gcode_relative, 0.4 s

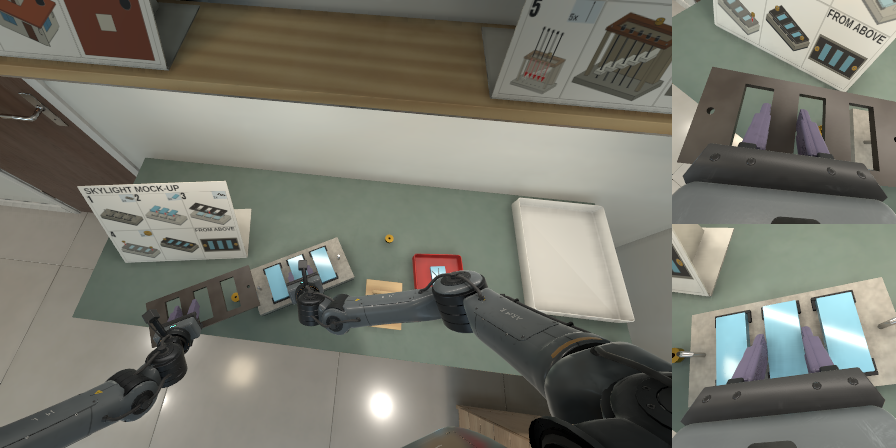R 458 7 66, 65 2 -76, 2 -100 -1, 49. L 460 336 132, 70 1 -71, 2 -100 0, 38. Base. Camera 215 -21 975, 37 -14 -92, -36 -93 0

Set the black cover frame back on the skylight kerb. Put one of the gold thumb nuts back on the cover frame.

T1 G91 G1 X-0.1 Y-0.4 Z-5.3 A0.0 B0.0 C0.0 S38.9
T2 G91 G1 X0.0 Y0.0 Z0.0 A0.0 B0.0 C0.0 S27.0
